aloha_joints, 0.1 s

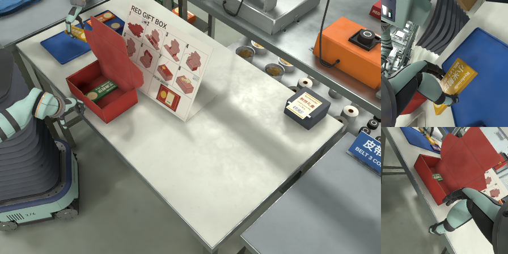R joints 14 80 -13 119 108 -64 -2, 410 -311 932, 0 0 -100, 64 77 0, 63, tips 12 1 105, 18 76 106, 4 77 105. L joints 46 62 -45 92 141 -101 -77, 428 250 869, 14 -13 -98, 70 71 1, 50, tips 13 -7 104, 18 -69 105, 3 -70 105. Torso joints 255. Base. Camera 636 -1170 1870, 13 61 -78, 98 -22 -1
[0.811, 1.087, -0.793, 1.612, 2.460, -1.766, -1.336, 0.62, 0.013, -0.007, 0.104, 0.018, -0.069, 0.105, 0.003, -0.070, 0.105, 0.242, 1.396, -0.218, 2.071, 1.880, -1.115, -0.038, 0.78, 0.012, 0.001, 0.105, 0.018, 0.076, 0.106, 0.004, 0.077, 0.105, 0.255, 0.000, 0.000, 0.000]

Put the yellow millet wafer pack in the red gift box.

[0.792, 1.085, -0.783, 1.753, 2.340, -1.586, -1.151, 0.44, 0.013, -0.017, 0.104, 0.017, -0.063, 0.104, 0.003, -0.065, 0.104, 0.242, 1.395, -0.219, 2.070, 1.880, -1.115, -0.038, 0.78, 0.012, 0.001, 0.105, 0.018, 0.077, 0.106, 0.004, 0.076, 0.106, 0.255, 0.000, 0.000, 0.000]
